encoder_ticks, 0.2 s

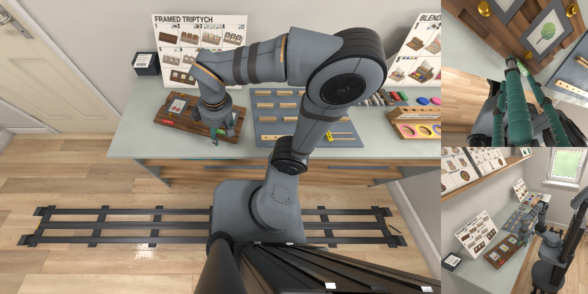R joints 19 -89 1 112 -30 82 -22, 324 182 61, 9 -7 -99, 94 -31 11, 65. Torso joints 550. Base. Camera 4 171 564, 46 1 -89, 3 -100 0
2260,1032,2057,3326,1706,2977,1802,65,550,0,0,2048

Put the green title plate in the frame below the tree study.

2265,1023,2063,3351,1718,2935,1792,60,550,0,0,2048
